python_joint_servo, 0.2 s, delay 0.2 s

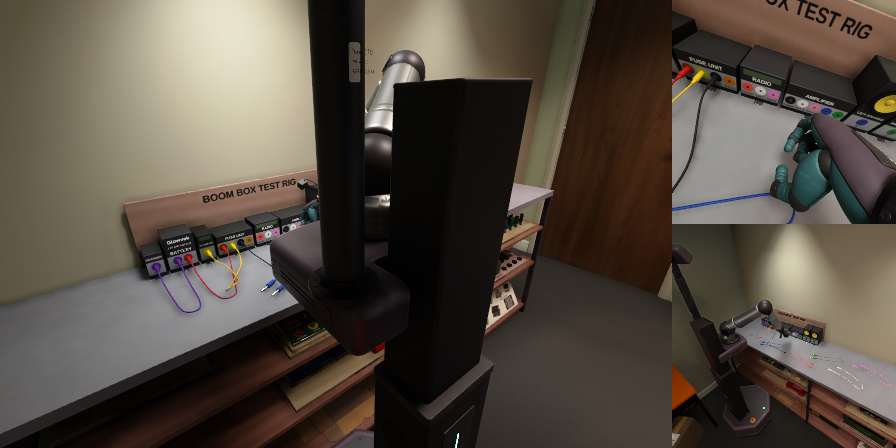R joints 55 63 35 102 14 1 -41, 546 -124 80, -4 34 -94, 99 -14 -9, 9, tips 17 30 106, 18 65 108, 6 43 74, -10 40 66, -22 39 59. Torso joints 806. Base. Camera -328 346 515, 76 -52 -38, -58 -82 -3
arm.servo_j([0.954, 1.093, 0.616, 1.778, 0.242, 0.009, -0.713])
arm.gripper.move(0.009)
arm.move_thumb(0.017, 0.030, 0.106)
arm.move_index(0.018, 0.065, 0.108)
arm.move_middle(0.006, 0.043, 0.074)
arm.move_ring(-0.010, 0.040, 0.066)
arm.move_little(-0.022, 0.039, 0.059)
torso.move(0.806)
base.move(0.000, 0.000, 0.000)

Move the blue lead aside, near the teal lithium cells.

arm.servo_j([1.192, 1.359, 0.747, 1.586, -0.029, 0.297, -1.031])
arm.gripper.move(0.010)
arm.move_index(0.017, 0.065, 0.107)
arm.move_middle(0.006, 0.044, 0.074)
arm.move_little(-0.021, 0.039, 0.059)
